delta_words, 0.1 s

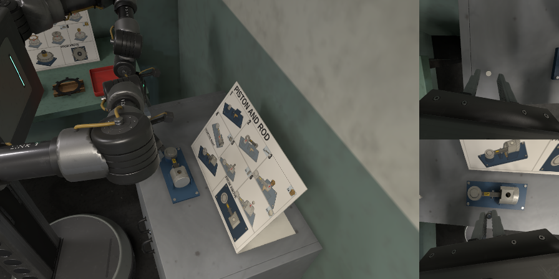R -126 776 627, 25 95 19, 61 0 -79, 13. L -198 847 900, 26 96 3, 14 -1 -99, 38. Camera 898, 3 75 66, 100 -4 0

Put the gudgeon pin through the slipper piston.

R right 43 up 1 near 16 cw 4 close 13 L right 0
